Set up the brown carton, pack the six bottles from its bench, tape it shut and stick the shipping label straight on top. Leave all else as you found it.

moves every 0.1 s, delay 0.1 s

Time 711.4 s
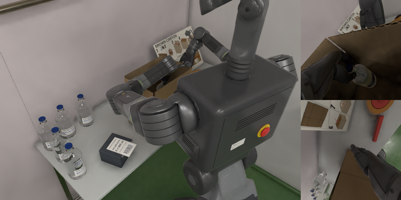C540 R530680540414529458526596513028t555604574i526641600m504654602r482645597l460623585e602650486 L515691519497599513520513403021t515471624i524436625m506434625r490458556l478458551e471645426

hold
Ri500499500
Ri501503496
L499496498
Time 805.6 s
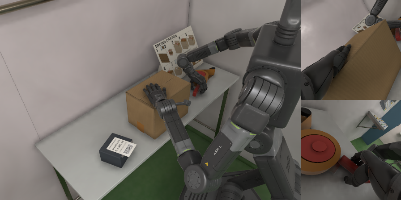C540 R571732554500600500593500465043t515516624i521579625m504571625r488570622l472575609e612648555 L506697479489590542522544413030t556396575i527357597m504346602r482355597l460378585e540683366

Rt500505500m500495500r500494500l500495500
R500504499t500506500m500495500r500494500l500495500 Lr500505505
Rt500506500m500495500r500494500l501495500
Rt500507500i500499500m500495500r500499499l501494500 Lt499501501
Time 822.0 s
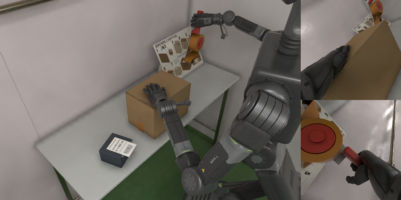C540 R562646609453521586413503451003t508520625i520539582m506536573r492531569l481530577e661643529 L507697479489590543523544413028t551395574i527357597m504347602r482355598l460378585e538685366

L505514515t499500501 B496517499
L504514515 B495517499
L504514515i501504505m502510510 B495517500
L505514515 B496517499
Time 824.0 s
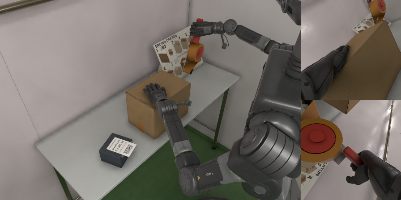C540 R557646580454521586412503452003t508520625i520539582m506536573r492531569l481530577e655643499 L507697480489590543523544413027t549394574i527357597m504347602r482355598l460378585e535682364

L502514502 B499504500
L501514501r502503504 B499503500
Li501504504m503509510
Lr502504505
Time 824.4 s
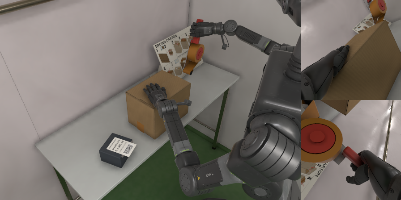C540 R557646579454521586412503452003t508520625i520539582m506536573r492531569l481530577e655643498 L507697480489590543523544414027t549394574i527357597m504347602r483355598l460378585e535682364

L501514498r502507507
Lm503509509r501503503
Lr501506506
Lm503507507r501503503
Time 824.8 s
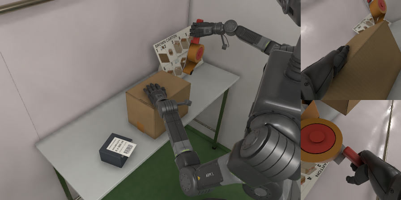C540 R557646579454521586412503452003t508520625i520539582m506536573r492531569l481530577e655643498 L507697480489589543523545414027t549394574i527357597m504347603r482356598l460378585e535682364

Lt500501502i501503503m504508508r501502502
hold
Lm504508508r501503503
hold
Lt501501501
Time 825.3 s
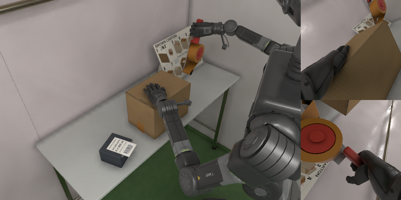C540 R557646579454521586412503452003t508520625i520539582m506536573r492531569l481530577e655643498 L507697480489590543524544414028t549394575i527357597m504346602r482355597l460378585e535682364

Ri500499504m500499503r500499503l502501503 L499500500500500500500m504509508
Rm500499505r500499505l502502505
Ri500498504m500499505r500499505l501502505 Li500503503
Ri500498502 Li500501501m502505504r499498498
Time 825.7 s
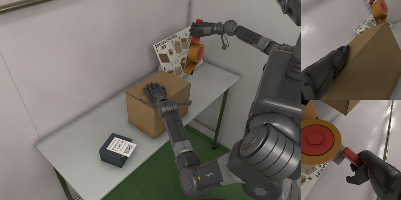C540 R557646579454521586412503452001t508520625i520538587m506534578r492530575l481532583e655643498 L507696480488588545524547415025t550395575i527359599m506350605r483358600l460378585e536682364

Rt500501500i499498500m500501499r500500498l501499498 Li500500501m501504504
R499501498500500500500t500506500i500500498m500501497r500500496l502499496 Li499499500m501503504
R499501499i500498499r499501496l502500497 Lm501503503r500499499
Ri500496501m500499499l502502498 Li499502502
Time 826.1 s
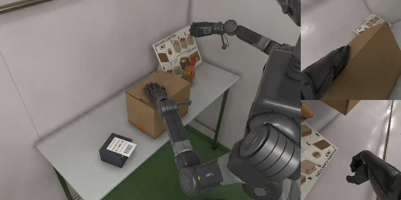C540 R557646579454521586412503452000t508524625i520536586m506535576r492530572l481531580e655643498 L507696480489589545524546414026t550395575i527357598m506349605r482355598l460378585e535682364

Lm500503503
Ri499497501r499501500 Lm500504504
Lt499500500i500501500
Li500500499m500503504
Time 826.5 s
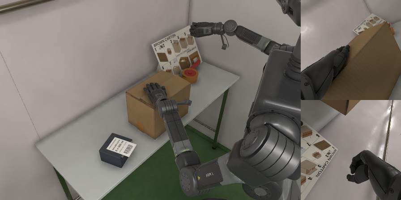C540 R557646579454521586412503452000t508526625i519532588m506534576r491532571l481532579e655643498 L507696480489589545524546414026t549394574i527358598m505349604r482355597l460378585e535682364

Ri500499500 Li500499499m500503503
Lm500502502
Lm500501501
R500499499
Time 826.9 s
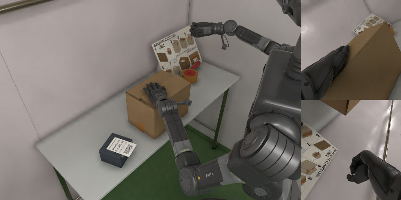C540 R557646579454521586412503452000t508525625i519531588m506534576r491532571l481532579e655643498 L507696480489589544524546414027t549394574i527356597m504348603r482355597l460378585e535682364

hold
R500499499 Lm501502502
hold
Lt500500502m501501502
Lm500501502
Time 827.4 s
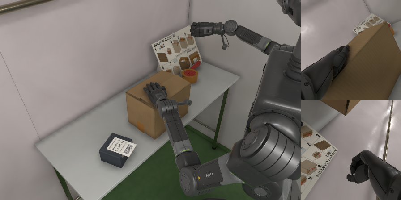C540 R557646579454521586412503452000t508525625i519531588m506534576r491532571l481532579e655643498 L507696480489589544524546414028t549394574i527356596m505347602r482355597l460378585e535682364

Le491497499
Lt499501501m500501501e477492494
Lt500502501i501502502e466487492
L499504499t501502502e463483493
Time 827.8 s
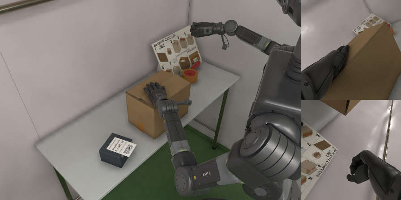C540 R557646579454521586412503452000t508525625i519531588m506534576r491532571l481532579e655643498 L507696480488589544524546414028t548394574i526356596m505346602r482355597l460378585e528679361

Lt505503502m500501501e464480495
Le466477496
Le467475498
Li500502503e469474500
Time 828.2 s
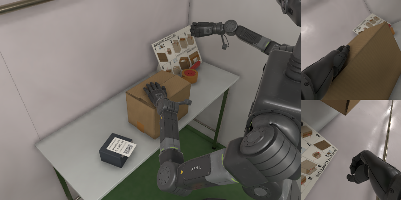C540 R557646579454521586412503452000t508525625i519531588m506534576r491532571l481532579e655643498 L507696480488589544524546414029t550395574i527356596m505347602r482355597l460378585e514671359

Lt502501501e472473502
Lt501501501i500503503e477474504
L500504498i500502502
Lt501501501i500502502
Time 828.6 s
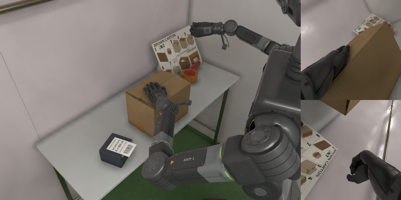C540 R557646579454521586412503452000t508525625i519531588m506534576r491532571l481532579e655643498 L506696480488589544524546414029t550395574i527356596m505346602r483355597l460378585e505662360

Lt500500501i500503503m499501501
hold
Lm499502501
R499500499 Lt501501501i500503504
R499502499e495512498 Li500504504
R500504499e492521497 Lm500503503e496501502
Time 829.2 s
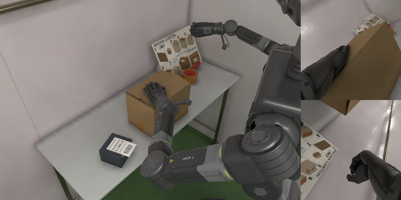C540 R557646579454521586412503452000t508525625i519531588m506534576r491532571l481532579e655645497 L507696480488589544524546414028t550394574i527356596m504347602r482355597l460378585e505662360

R500507499e491525496 Le495503502
R499509499e491525497 L500503498i499504505e495505502
R499512499e491526497 Le495507502
R499515499e492527498 Le494508503
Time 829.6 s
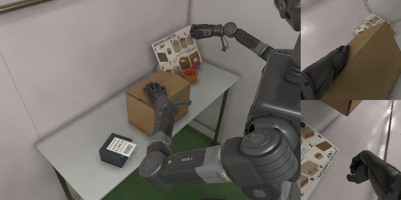C540 R557650579454521586412503452000t508525625i519531588m506534576r491532571l481532579e651655496 L507696480488589544524546414027t550394574i527357597m504348602r483355597l460378585e502664360

R499516499e492527498 Li500503503e493509503
R499518499e493528498 Le492511503
R500519499e493529498 L500502498m500502503e492512504
R500521499e493529498 Li500502502e491512504
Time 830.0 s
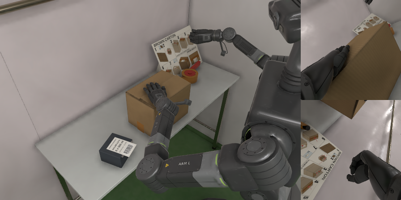C540 R557658579454521586412503452000t508525625i519531588m506534576r491532571l481532579e648667495 L507696480488589544524546414027t550394574i527357597m504348603r483355597l460378585e499669361

R499521500e493529499 Le491512504
R499522500500500499500e493529499 Lm500500501e491513505
R499521499e494528499 Le491513505
R499521499e495528499 Li499502503m499500500e491513506
